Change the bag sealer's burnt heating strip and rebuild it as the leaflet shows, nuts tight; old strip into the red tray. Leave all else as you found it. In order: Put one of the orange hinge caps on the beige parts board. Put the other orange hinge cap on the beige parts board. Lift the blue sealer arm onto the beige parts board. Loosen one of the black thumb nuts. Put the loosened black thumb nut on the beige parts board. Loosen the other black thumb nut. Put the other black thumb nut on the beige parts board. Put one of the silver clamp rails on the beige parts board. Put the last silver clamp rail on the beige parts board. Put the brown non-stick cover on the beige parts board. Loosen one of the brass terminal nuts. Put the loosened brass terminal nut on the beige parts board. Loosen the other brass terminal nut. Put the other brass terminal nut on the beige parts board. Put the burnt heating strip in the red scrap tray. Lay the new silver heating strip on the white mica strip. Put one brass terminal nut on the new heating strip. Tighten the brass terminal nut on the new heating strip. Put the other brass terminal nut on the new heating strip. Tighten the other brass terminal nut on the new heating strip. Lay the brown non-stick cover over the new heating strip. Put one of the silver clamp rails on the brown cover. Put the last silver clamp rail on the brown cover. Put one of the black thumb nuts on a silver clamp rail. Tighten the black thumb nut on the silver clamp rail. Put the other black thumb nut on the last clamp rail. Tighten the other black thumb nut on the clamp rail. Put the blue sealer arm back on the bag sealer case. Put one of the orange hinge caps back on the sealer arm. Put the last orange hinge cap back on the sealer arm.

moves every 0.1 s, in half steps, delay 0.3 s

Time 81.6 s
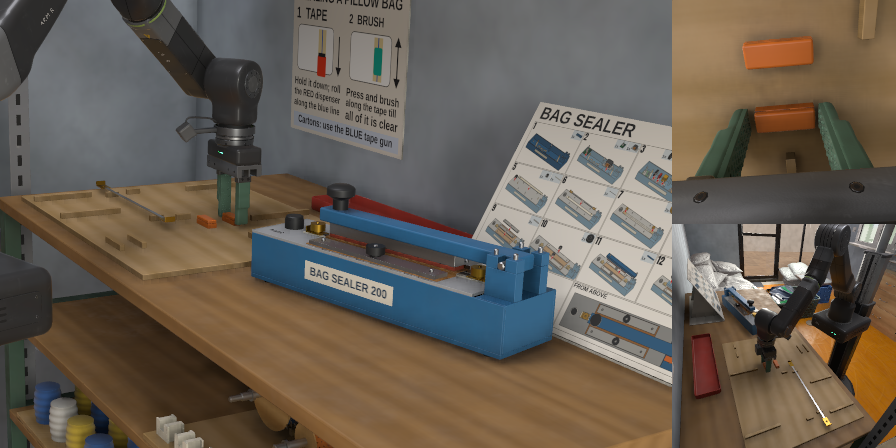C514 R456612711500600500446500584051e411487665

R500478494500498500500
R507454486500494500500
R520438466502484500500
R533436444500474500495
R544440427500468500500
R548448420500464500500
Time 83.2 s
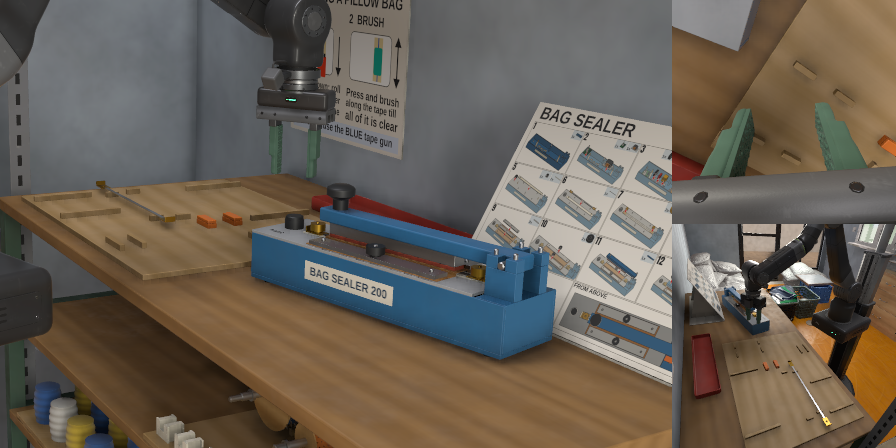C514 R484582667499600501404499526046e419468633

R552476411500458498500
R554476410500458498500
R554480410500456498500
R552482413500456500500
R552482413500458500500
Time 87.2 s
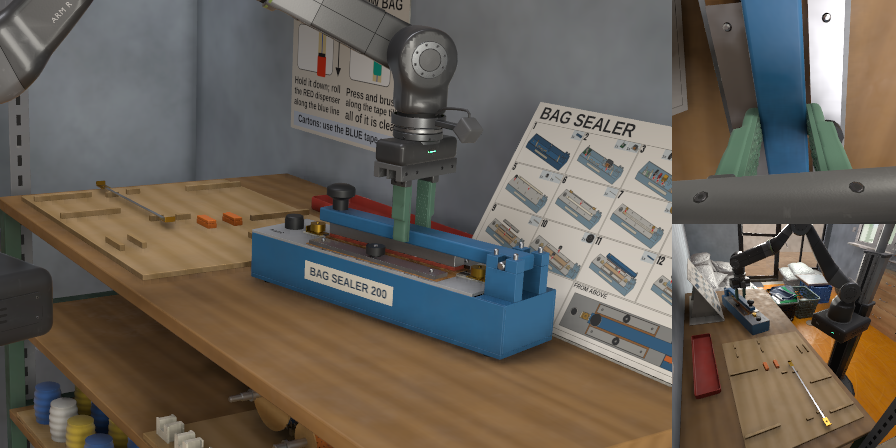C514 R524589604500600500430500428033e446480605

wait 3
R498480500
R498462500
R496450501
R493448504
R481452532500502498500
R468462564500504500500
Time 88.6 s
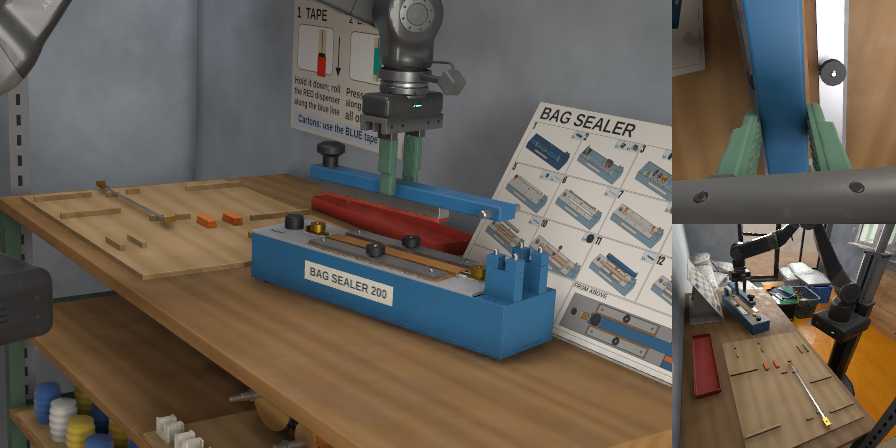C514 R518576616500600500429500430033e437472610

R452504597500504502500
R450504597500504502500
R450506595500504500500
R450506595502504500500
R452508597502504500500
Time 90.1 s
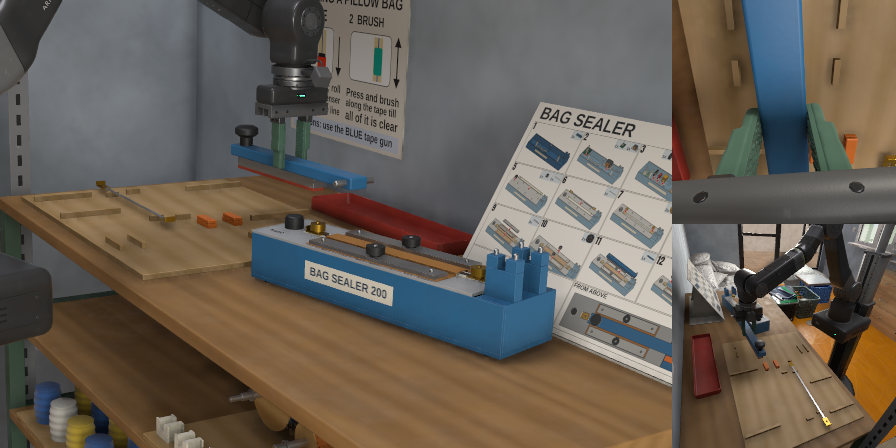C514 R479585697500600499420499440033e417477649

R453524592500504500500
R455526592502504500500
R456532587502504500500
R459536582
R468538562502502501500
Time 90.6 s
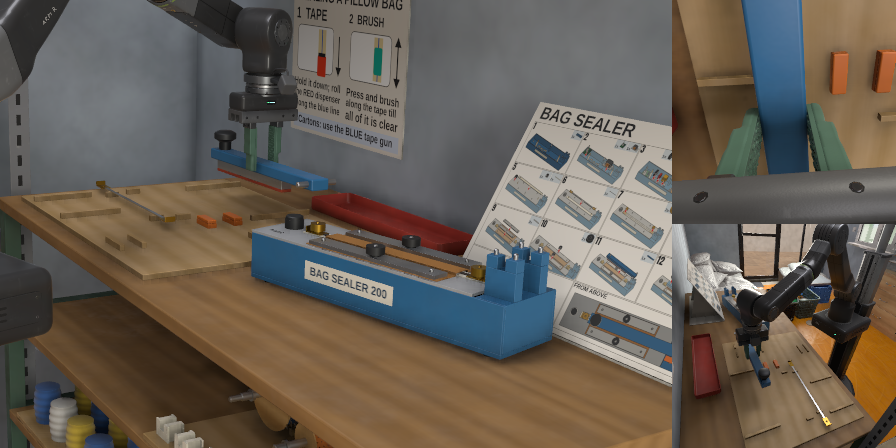C514 R468591721500600499418499443033e412488664

R481536540
R492528516
R499520502
R499510496500500500500
R501502496500500500510
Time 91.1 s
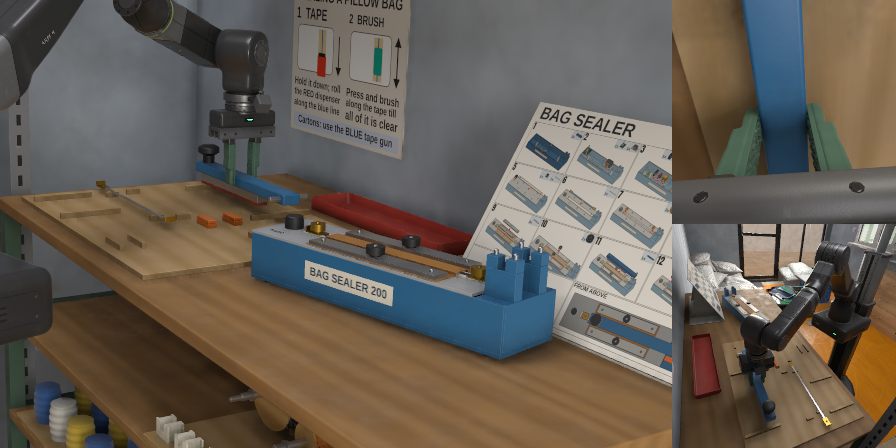C514 R457603744500600500416500446033e408502677

R500498498500500500508
hold
hold
hold
hold
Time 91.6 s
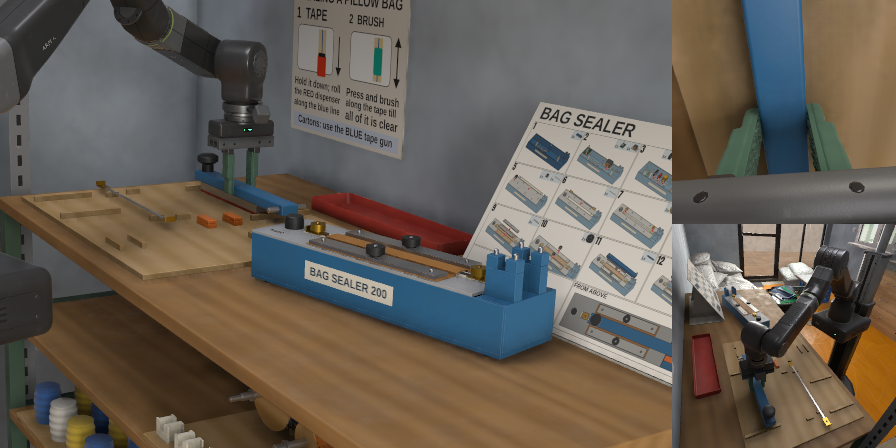C514 R456607744500600500416500446033e409504678

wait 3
R501498496
R503498495
hold
hold
R499498496
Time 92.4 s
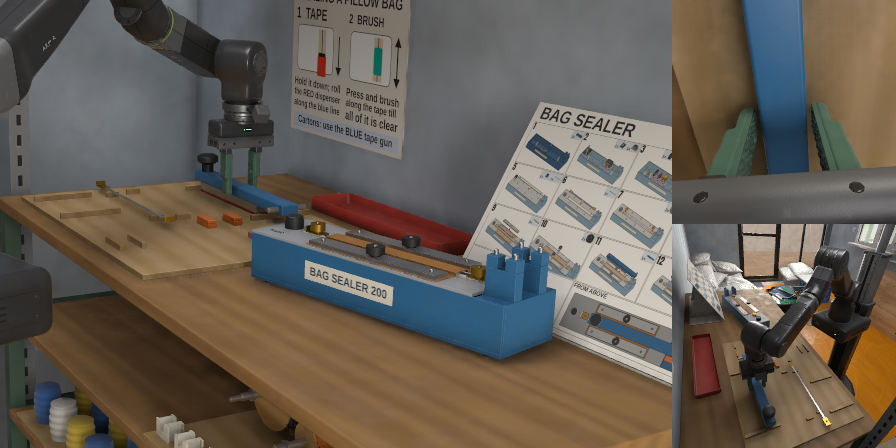C514 R457607744500600500416499446041e409504678

hold
R500494498
R501476496500502500500
R503456487500510500500
R515446459500532500500
R526448432500554500494
R534454415500568500500
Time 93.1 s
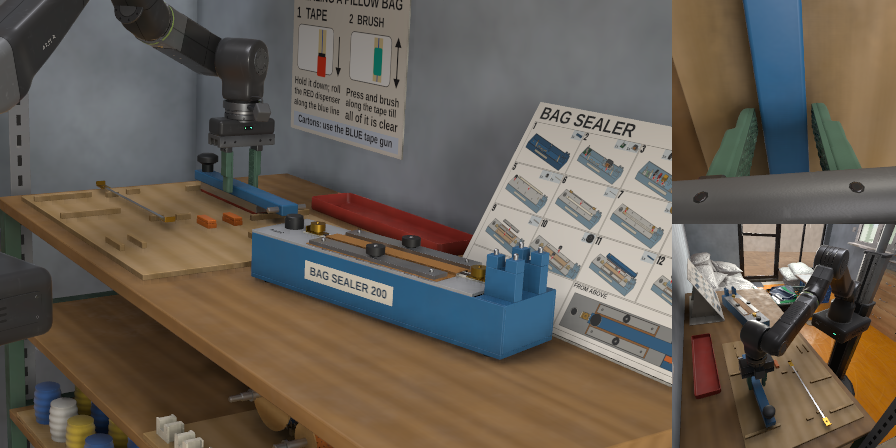C514 R457605744500600500416499446041e409503677

R534462407500576500500
R536468404500578500500
R537472402500578500500
R537476402500578500500
R537478402498580500500
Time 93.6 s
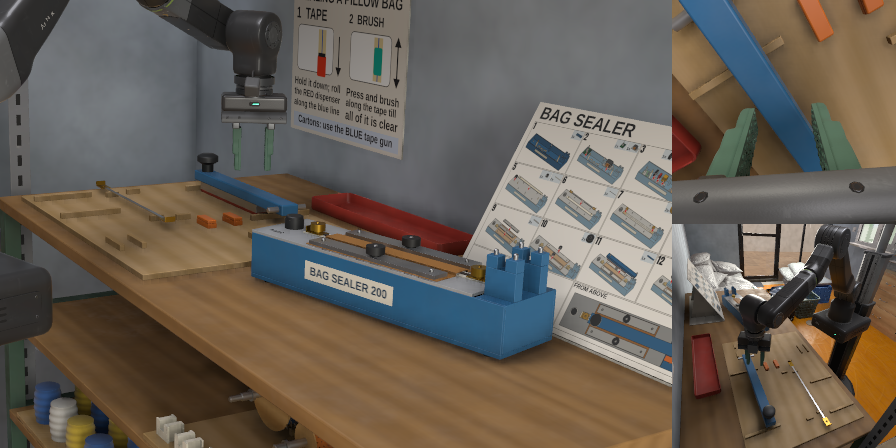C514 R464592726500600500400500496037e411487665

R537478402498580500500
R537480402500580500500
R535482403500580500500
R535484403498580500500
R537484402498580500500
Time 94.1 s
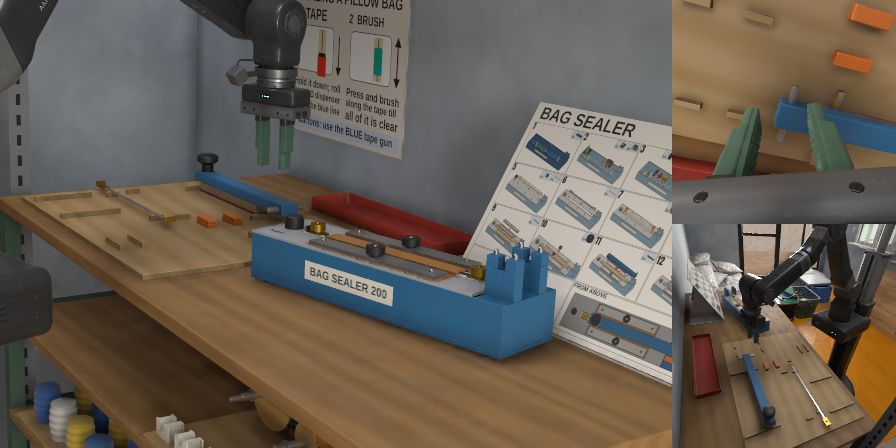C514 R475586699500600500426500567035e415476649

R537486402500580500500
R537488402500580500500
R537486402500580500500
R535488403498582500500
R535490403498582500500
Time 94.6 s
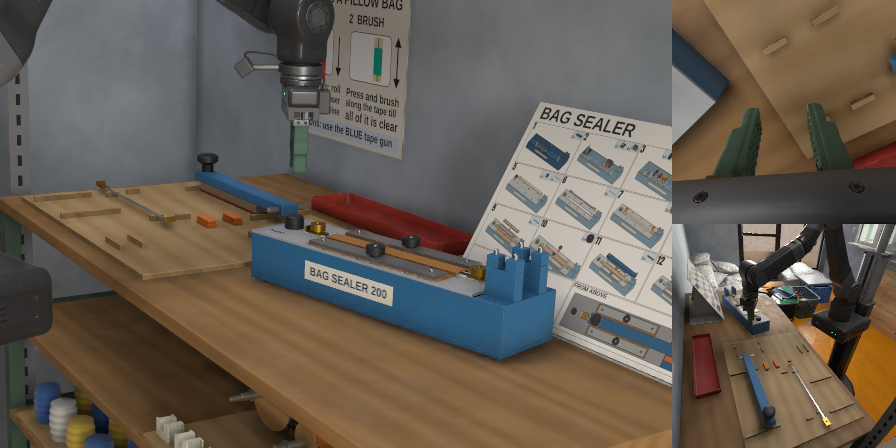C514 R485582672500600501494499600035e419469635

R537492402500580500500
R537492400500580498500
R535494401498582499500
R535496403498582500500
R537498402500580500500
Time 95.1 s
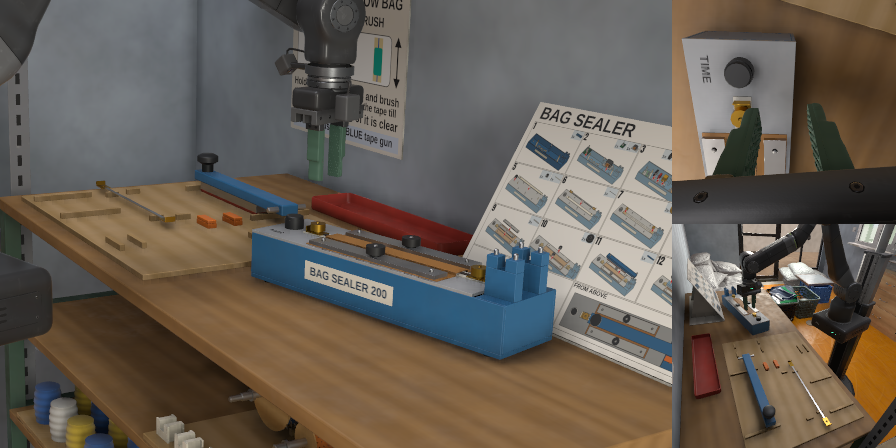C514 R496579644500600501567500574035e424466622

R535500403500580500500
R533506407500578500500
R530510414498570499500
R521516437498552499500
R512518464500532500500
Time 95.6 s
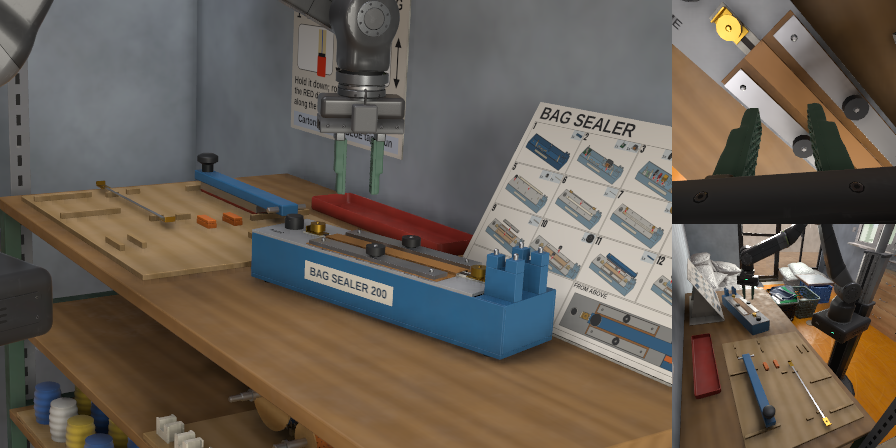C514 R507578617500600501600500505035e430467610

R504510484500514500500
hold
hold
hold
hold
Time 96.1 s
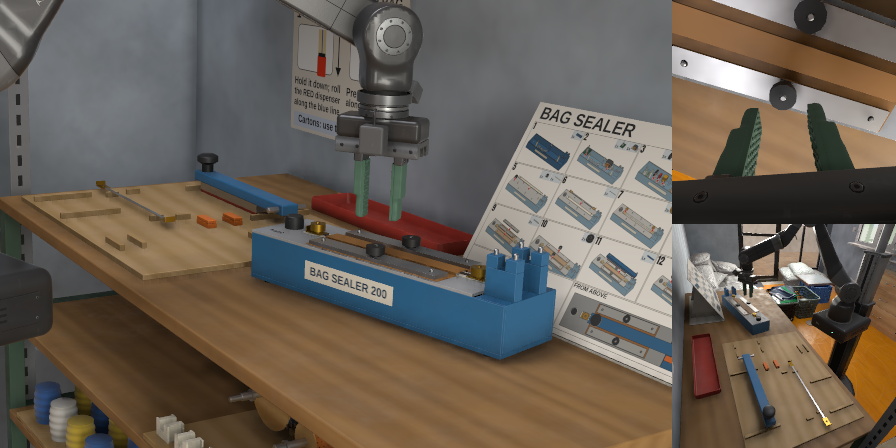C514 R512582602500600500593500463035e436471604

hold
R496500501
hold
R496498501
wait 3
R496516501
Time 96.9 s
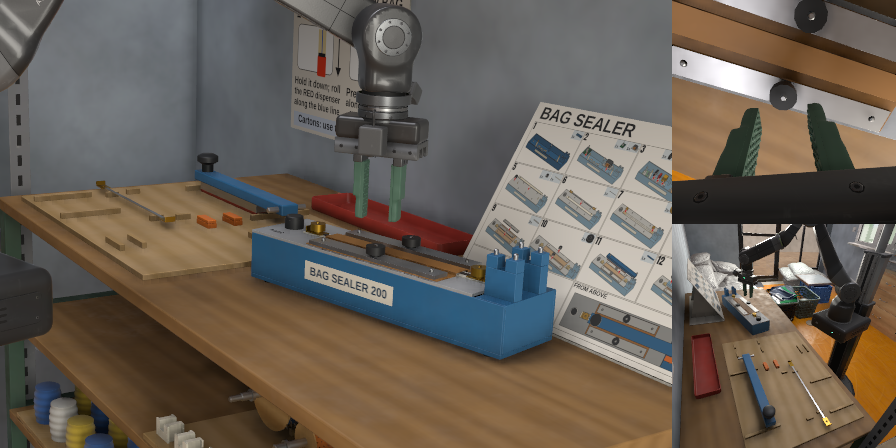C514 R512583602500600500593500463035e436471604

R496534501
R498538500
R498536500
R496530499
R496520499
R498508500
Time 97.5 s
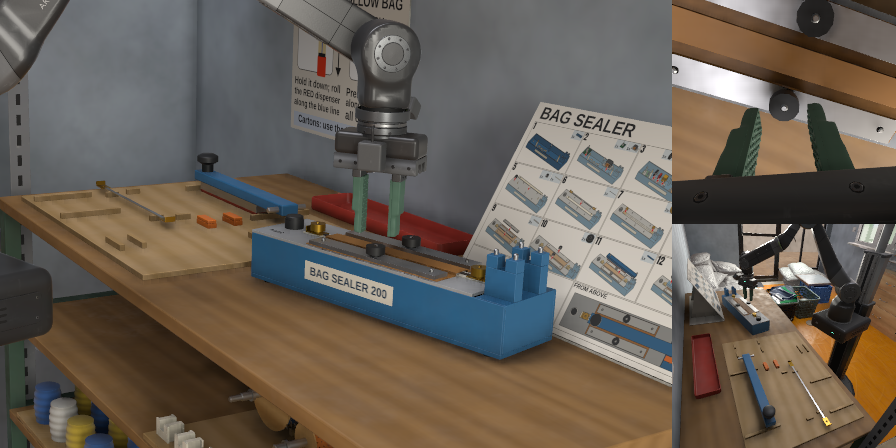C514 R512589602500600500593500463035e439473605

hold
hold
R498498499500500498465
hold
hold
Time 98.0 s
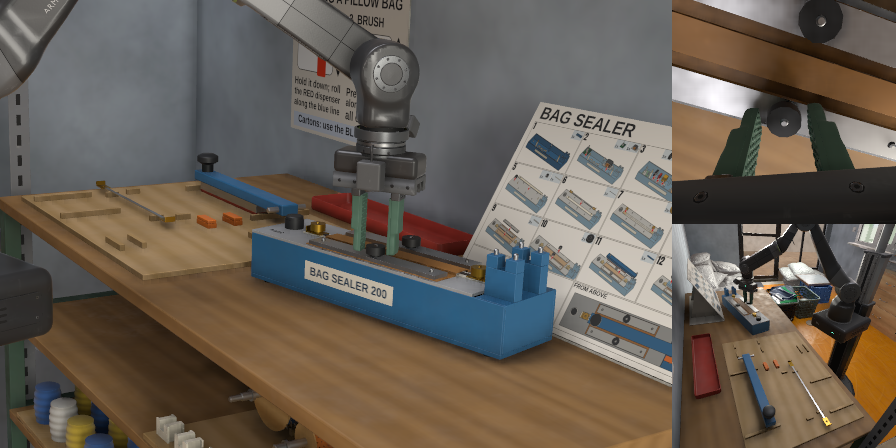C514 R512594602500600500593500463035e441475605

hold
hold
hold
hold
hold
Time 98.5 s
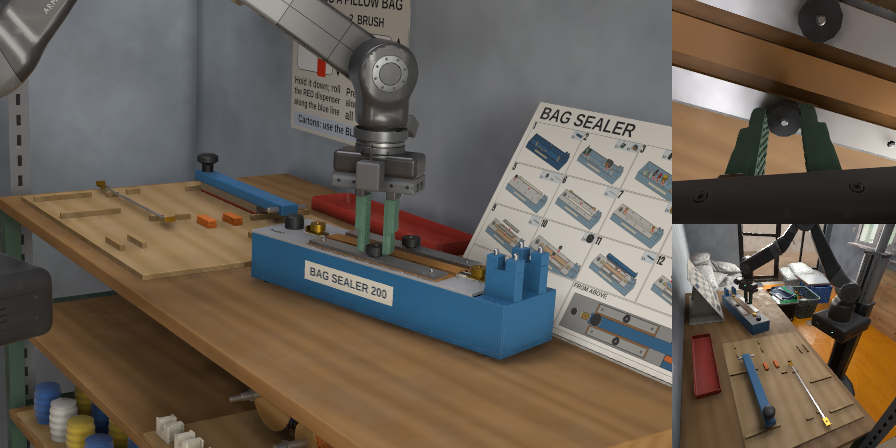C514 R512594602500600500593500463024e441475605

R498498500500454500500
R498498500500408500500
R498498500500392500500
R498498500500390500500
R498498500500392500500
R498498500500392500500
R498498500500392500500
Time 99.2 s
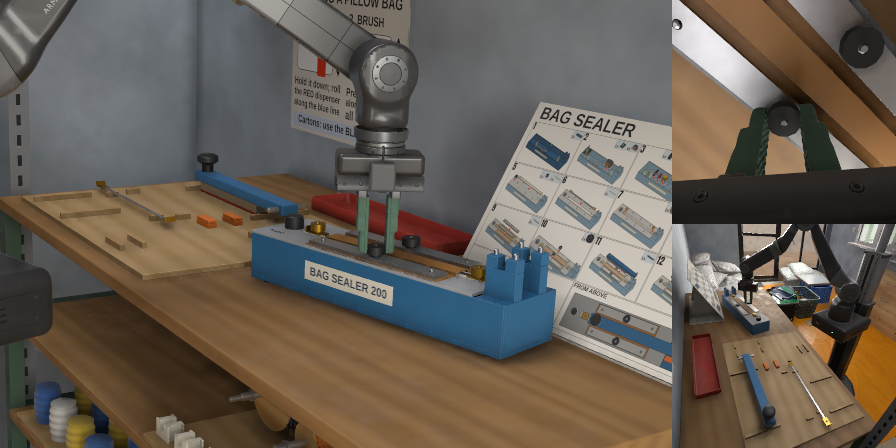C514 R512594602500600500598500518023e441475605

R498498500500392500500
R498498500500390500500
R498498500500390500500
R498498500500392500500
R498498500500392500500
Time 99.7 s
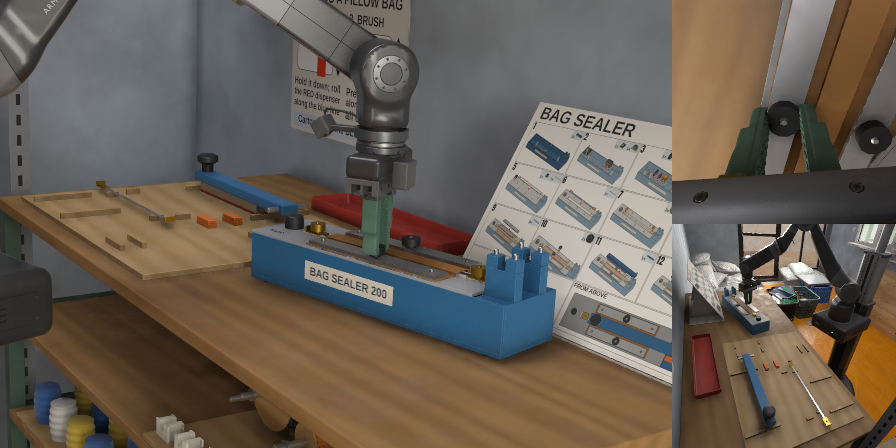C514 R512594602500600500534500594023e441475605

R498498500500390498500
R498498500501390498500
R498498500500392500500
R498498500500392500500
R498498500500392500500
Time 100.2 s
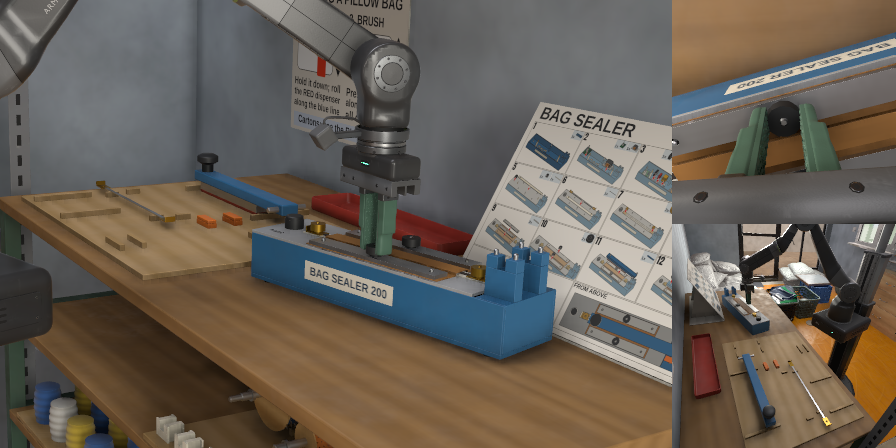C514 R512594602499600500435500576023e441475605

R498498500500392500500
R498498500502390500500
R498498500502390500500
R498498500500392500500
R498498500500392500500
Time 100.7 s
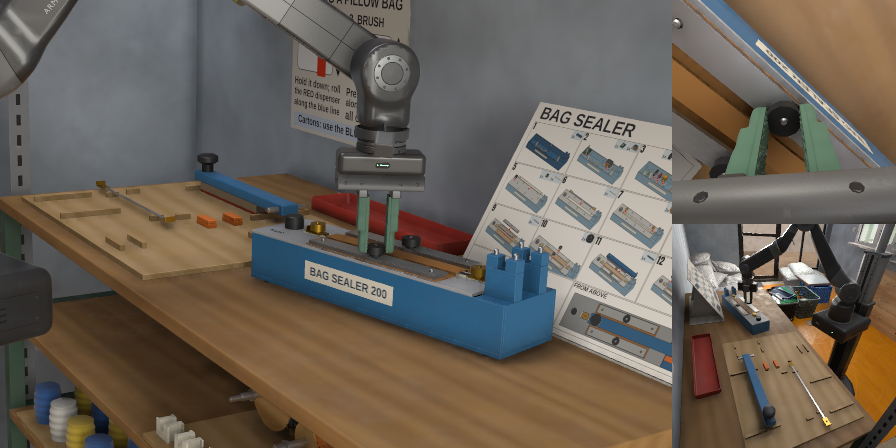C514 R512594602499600500402499482023e441475605

R498498500500390500500
R498498500502398500512
R498498500502438500500
hold
hold
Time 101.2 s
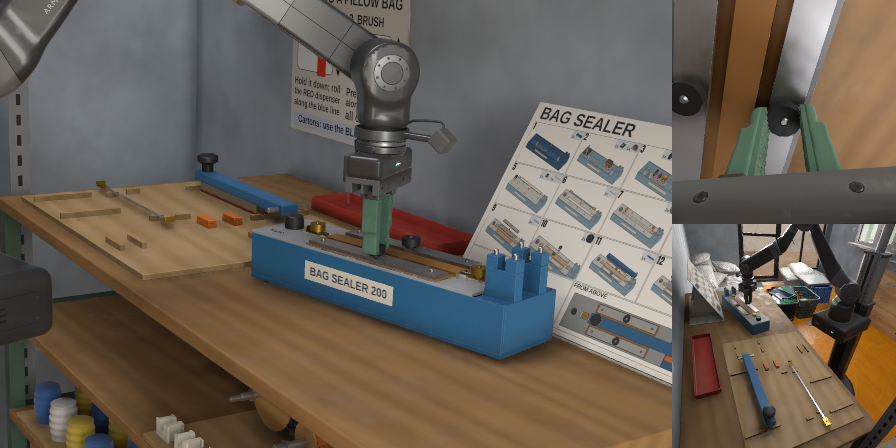C514 R512594602499600499468499405023e441475605

R496498499500508500500
R496498499500546500500
R496498501500588500500
R498498500500606500500
R498498499500610500500
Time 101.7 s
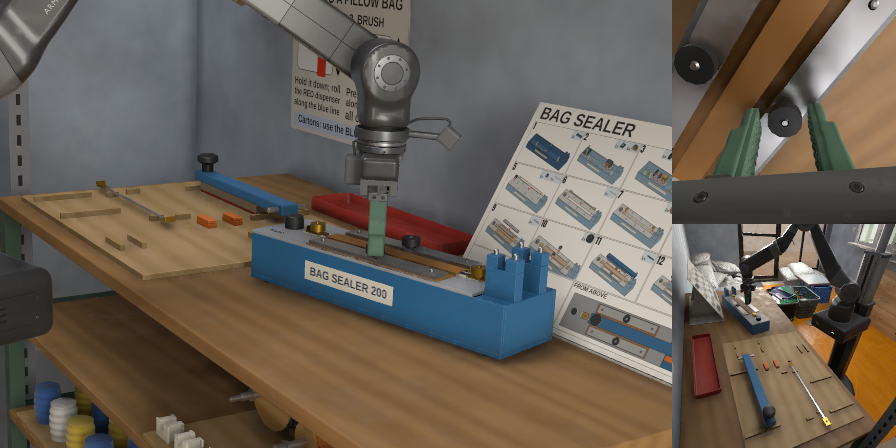C514 R512594602500600500492500400035e441475605

R498498499500610500500
R498498500500610500500
R498498500500610500500
R496498499500610500500
R496498499500608500500
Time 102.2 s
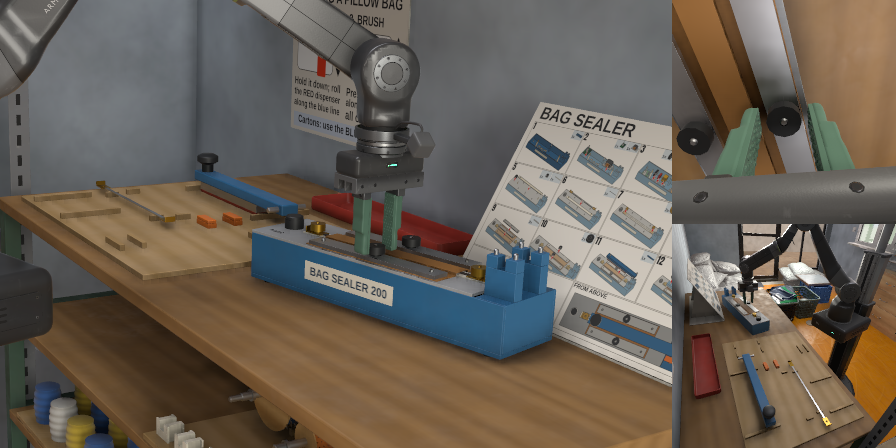C514 R512594602499600500414500449035e441475605

R498498500500608500500
R498498500500610500500
R498498500500610500500
R498498500500610500500
R498498499500610500500
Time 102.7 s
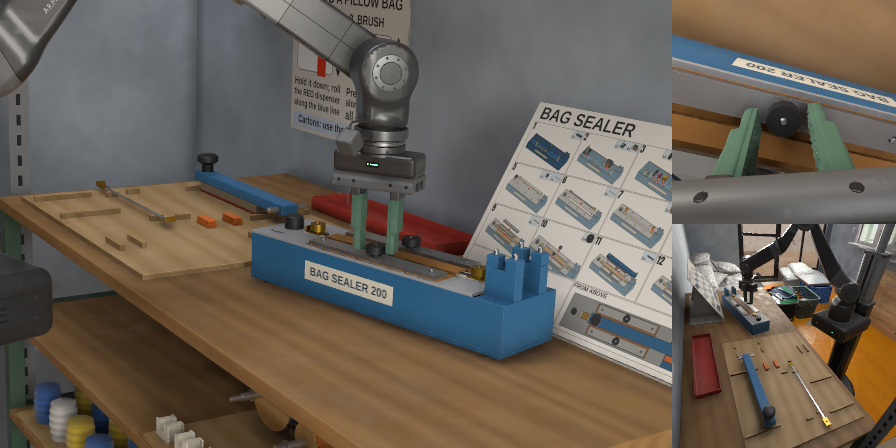C514 R512593602500600500413500550035e441475605

R496498499500608500500
R496498501500608500500
R498498500500610500500
R498500500502610500500
R498498499502610500500
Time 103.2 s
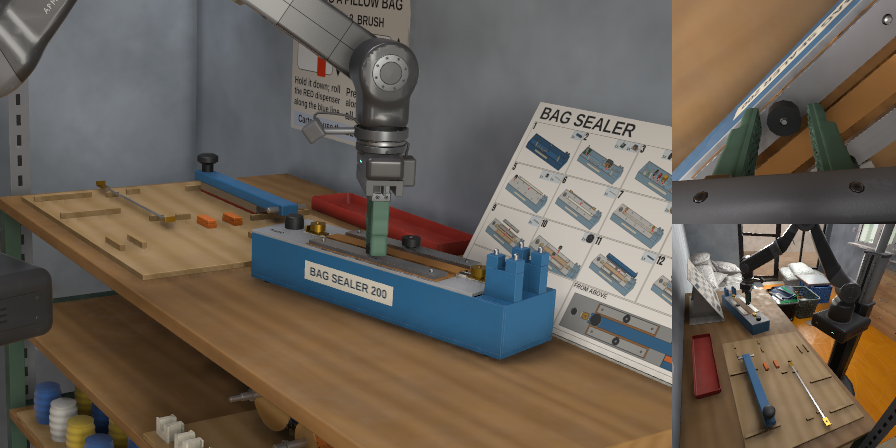C514 R512593602500600500501500600035e441475605

R498498499500610500500
R498498500500610500500
R496498501500608500500
R496498499500608500500
R498498499500610500500
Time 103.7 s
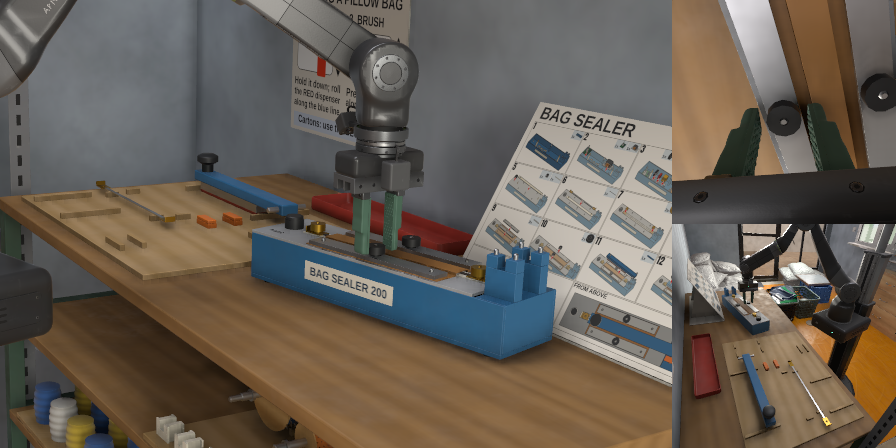C514 R512594602500600500588500548035e441475605

R498498500500610500500
R498498500500602500465
R498498500500562500500
R498498499500520498500
hold
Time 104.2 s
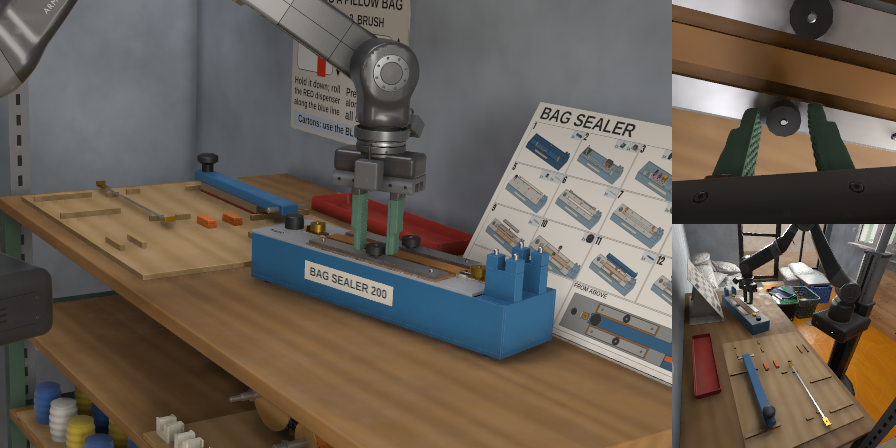C514 R512594602500600500585500447035e441475605

R498498500500500500500
hold
R498498500500492500500
R498498500500452500500
R498498499500412500500
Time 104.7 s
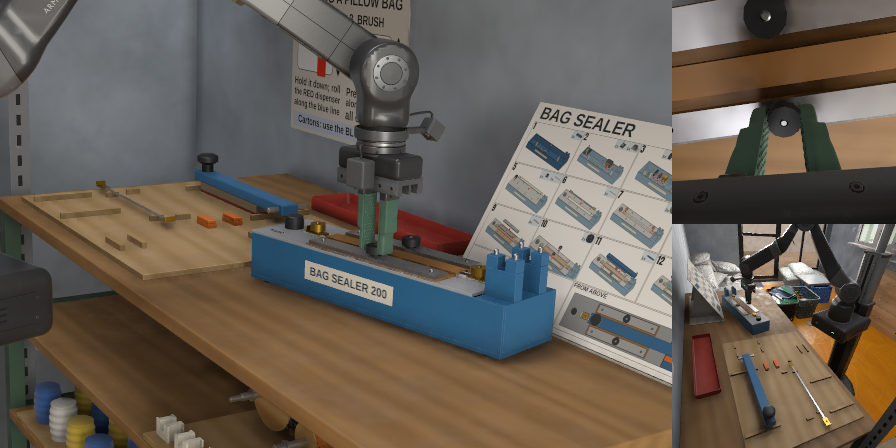C514 R512594602500600500567500426023e441475605

R498498499500394500500
R498498499500390500500
R498498500500390500500
R498498500500392500500
R498498500500392500500
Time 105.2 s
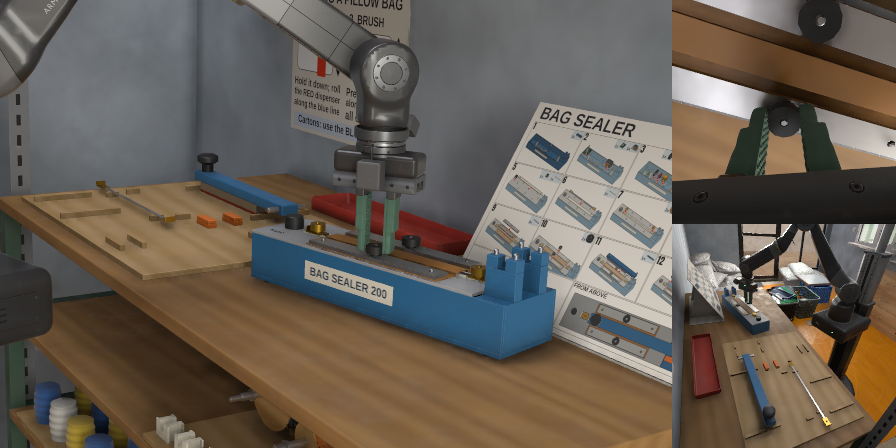C514 R512594602500600500596500473023e441475605

R498498500500390500500
R498498500500390500500
R498498500502390500500
R498498500500390500500
R498498500500390500500
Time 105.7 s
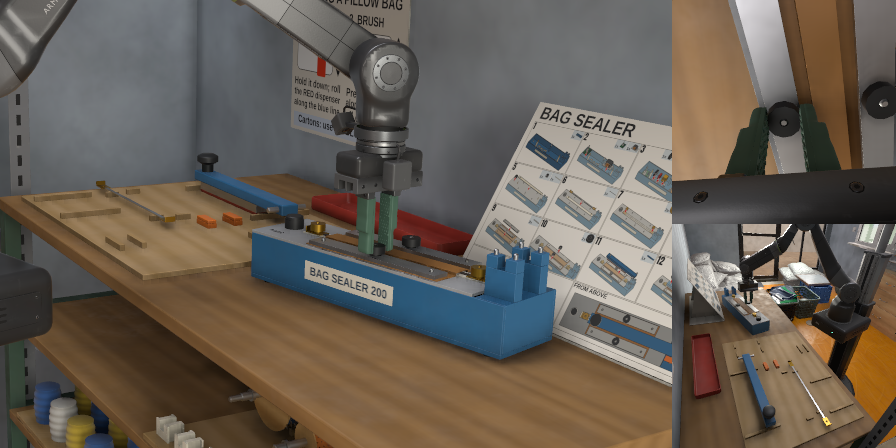C514 R512594602500600500571500571023e441475605

R498498500500390500500
R498498500500390500500
R498498500502392500500
R498498500502392500500
R498498500500390500500
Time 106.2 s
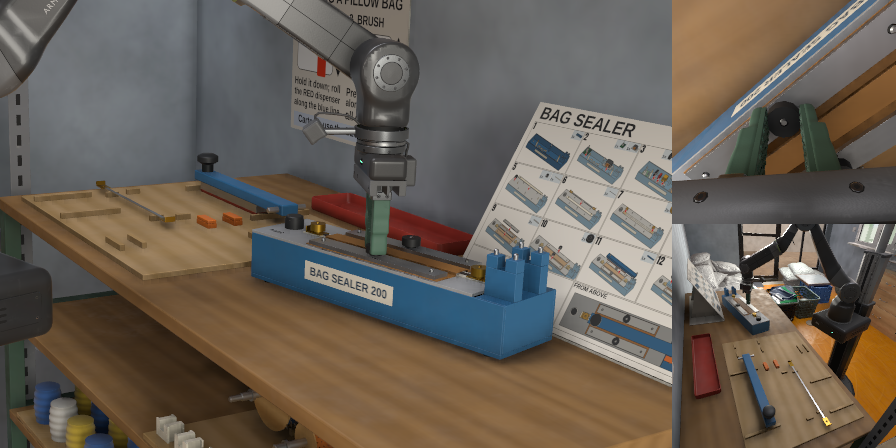C514 R512594602500600500473500596023e441475605

R498498500500390500500
R498498500500390500500
R498498500500390500500
R498498500500390500500
R496498501500390500500
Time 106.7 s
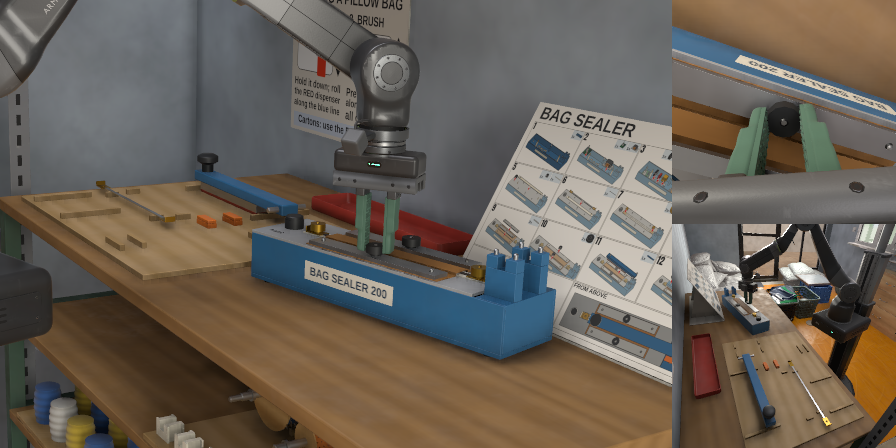C514 R512593602500600500403500524023e441475605

R496498501500390500500
R496498501500392500500
R496498501500392500500
R496498501500398500500
R496498501500436500500
